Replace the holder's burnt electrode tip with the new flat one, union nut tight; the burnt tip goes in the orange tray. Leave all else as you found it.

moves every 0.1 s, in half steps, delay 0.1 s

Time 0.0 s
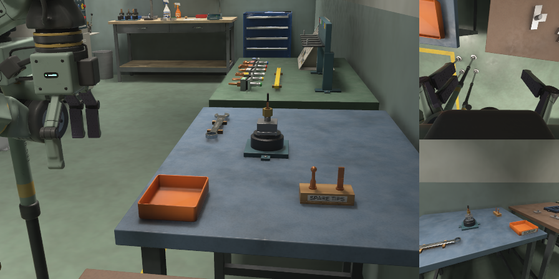C519 R450558402500600500496500400120e371538417

hold
B503503500
B511510500
B522519500
B532528500
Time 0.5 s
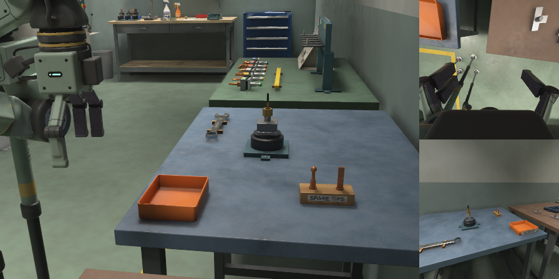C519 R454557405500600500496500400120e375538421

B539534500
B541537499
B541536499
B535531500
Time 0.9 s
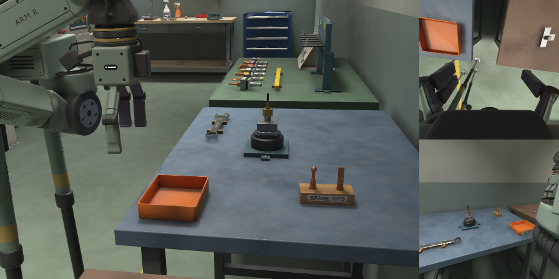C519 R471558419500600500496500400120e392538434

B527524500
B516514500
hold
hold
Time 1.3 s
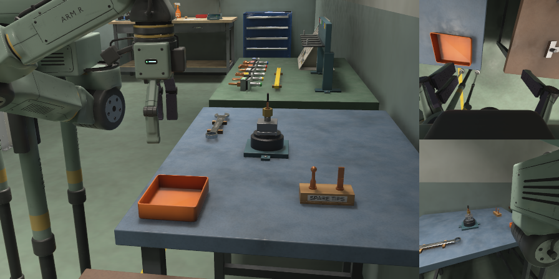C519 R479558426500600500496500400120e400538441

hold
hold
hold
hold
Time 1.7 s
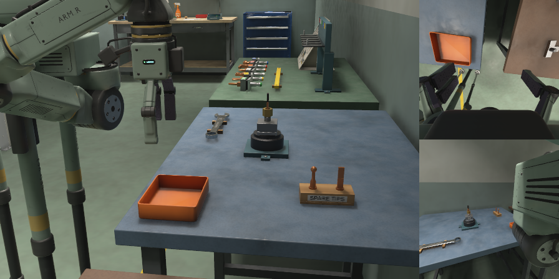C519 R479558425500600500496500400120e400538441

R503502519500496500460e494488507
R507506545500490500460e492486508
R511510573500482500460e493494504
R513514590500478500460e500502500
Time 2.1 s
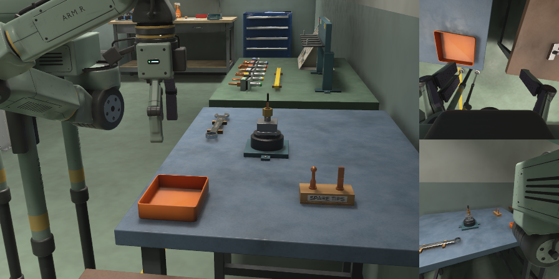C519 R480559434500600500503500400108e399536442

R516516603500476500460e507500498
R517516609502474500460e513498497
R516516611502472500460e520494495
R518516613502472500462e529494493
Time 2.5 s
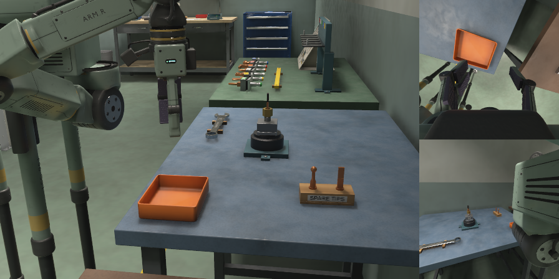C519 R483562455500600499520499402072e401536441

R519516614502472500500e539488493
R518518613502472500500e545486494
R518516613502474499500e558494490
R518516613502474499500
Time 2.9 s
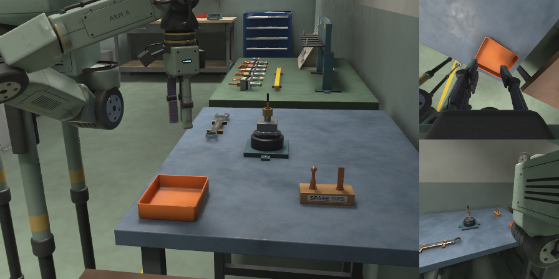C519 R487566478500600499539499408043e410533440

R518516611502472500500e585494490
R518516610502472500500e599498491
R518516611502474500500e620512490
R518518613502474500500e630510501
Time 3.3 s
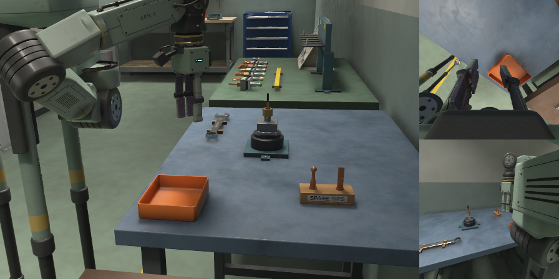C519 R490569501500600499555499417043e430532438

R518516611502474500500e617490518
R518516613502472499500e609476535
R518516613502472499500e622490540
R518516613502472500500e630500548
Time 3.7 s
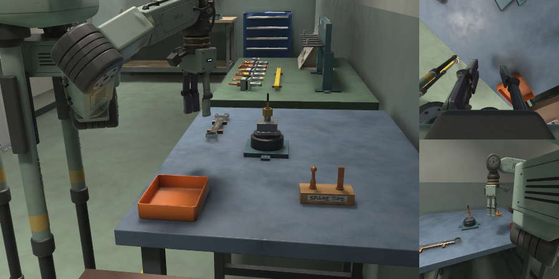C519 R494572523500600499570499429043e454529444

R519518614502474500500e640512561
R518516610502474499500e625510572
R518516611502472499500e626520582
R518516613502472499500e611514593
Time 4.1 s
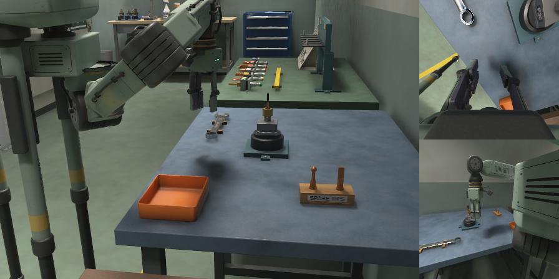C519 R497576546500600499583500443043e481531459

R518518613502474500500e594508597
R518516613502474499500e592520605
R519516614502474499500e584524609
R520518612502474499500e566516609
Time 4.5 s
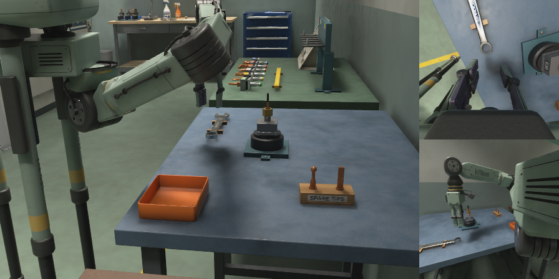C519 R501579569500600500592500460043e501534481

R518518611500474498500e548504606
R518516610500472498500e540504607
R517524605502474499500e533510601
R517532591502478499500e527520585
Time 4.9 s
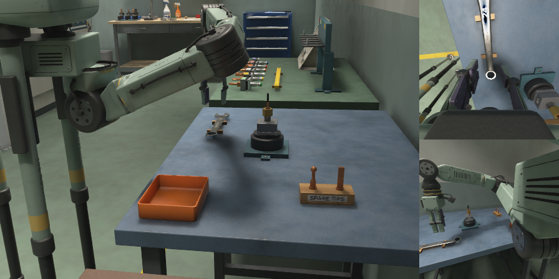C519 R504583591500600499597500477043e509536503

R512538559502486499500e516520553
R507536529
R504524507
hold
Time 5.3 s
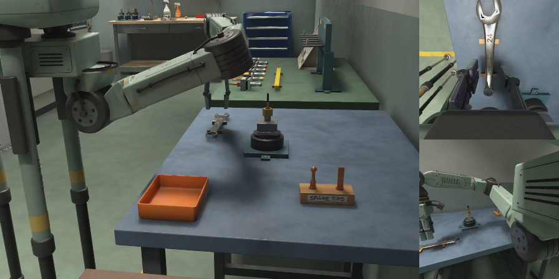C519 R505590599500600500599500484043e512539510

hold
hold
R502516500500498500500
R501532502
R501550502
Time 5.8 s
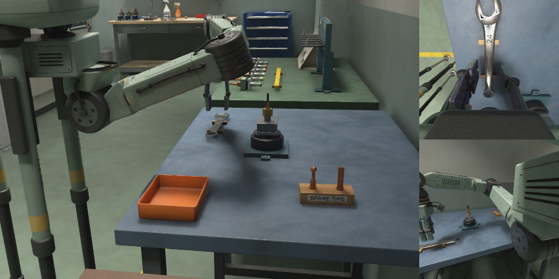C519 R506592599500600500599500484043e512541510

R500560502e509524498
R500556500e507520498
R500544500
R500526500
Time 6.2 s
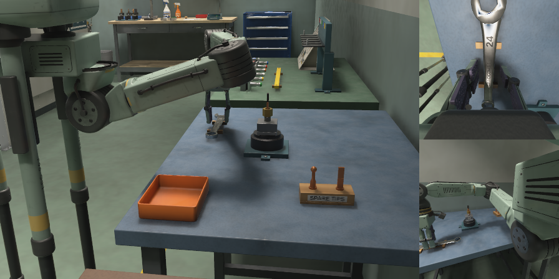C519 R506603600500600500599500484043e514545510

R500514500
hold
hold
R500500500500500500460
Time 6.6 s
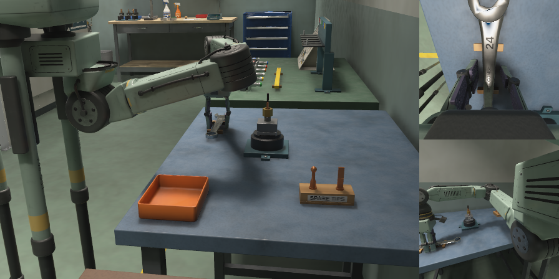C519 R506606600500600500599500484043e514546510

R500500500500500500460
R500500500500500500460
R500500500500500500463
hold
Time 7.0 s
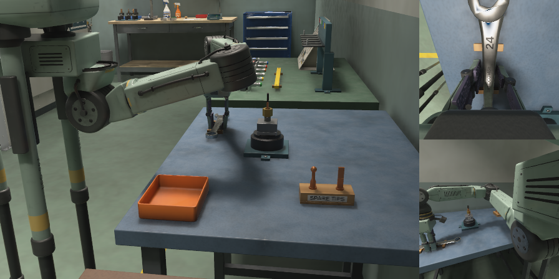C519 R506606600500600500599500484024e514546510

hold
hold
hold
hold
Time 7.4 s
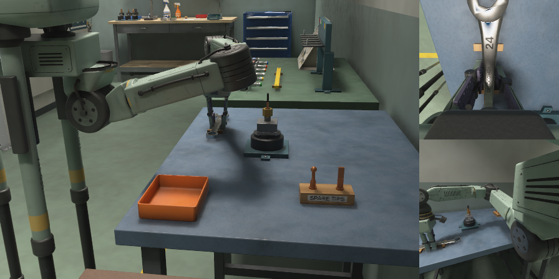C519 R506606600500600500599500484022e514546510

hold
R500486500
R500470498500502500500
R498446493500508500500
R492430484500516500500e485460486
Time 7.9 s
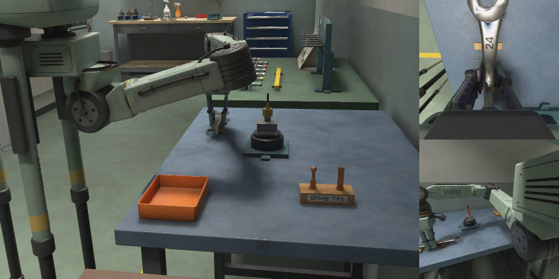C519 R506601599500600500598500482022e513544509

R481432469500532500500e479452470
R474446455500546500500e478460455
R472458446500554502500e485488451
R474464446500556502500e487496452
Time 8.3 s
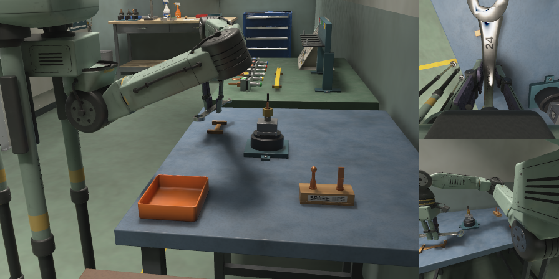C519 R501589591500600500589500455022e510537501

R476468447500556502500
R477472449498554500500
R483478453498554500500e484496457
R487484453500556500500e488508458
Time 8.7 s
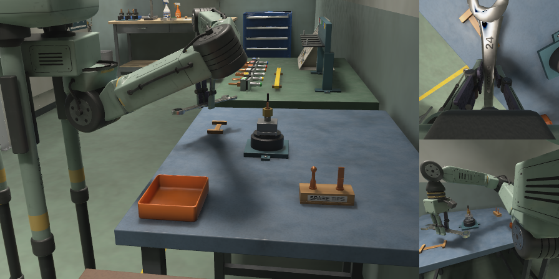C519 R496583580501600500565499424022e505534491

R491488454500556502500e482502454
R493490455500556502500e470482454
R496492458500554502500e472488456
R499496463500554500500e486510464
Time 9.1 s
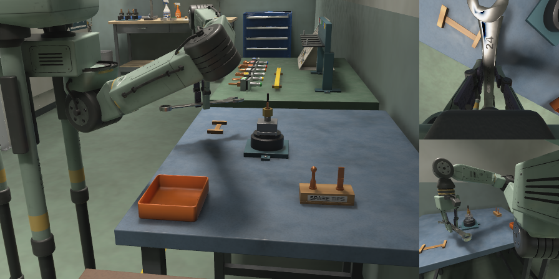C519 R495581571500600500531500405022e501533482

R503498462500556500500e486514464
R503500464500554500500e476496463
R507498465500554500500
R510498467498554500500e479498468
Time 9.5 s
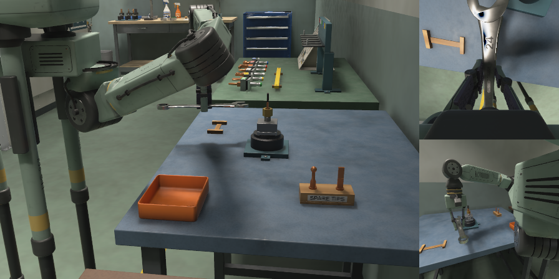C519 R496581564500600500491500400022e496533474

R516498469500552502500e490516475
R523498473500548502500e489512477
R532498479500532500500
R534498488499514498500
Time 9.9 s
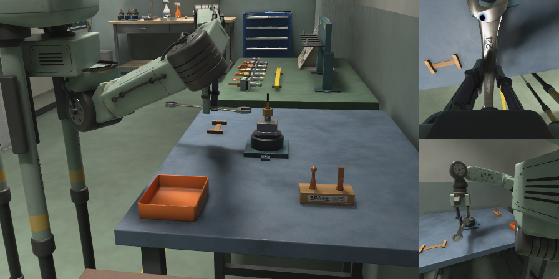C519 R500581558499600500460500408022e494536469

R524500496
R511498498
R502498500500500500500
hold
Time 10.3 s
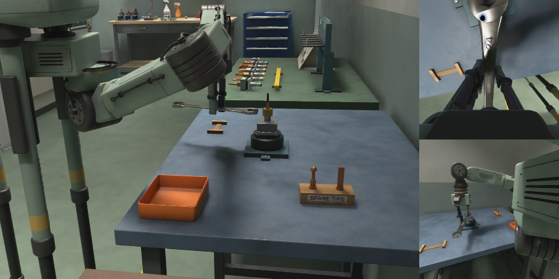C519 R503581558500600500459500409022e494536469

hold
R504498499
R507498496500502500500
R510498494
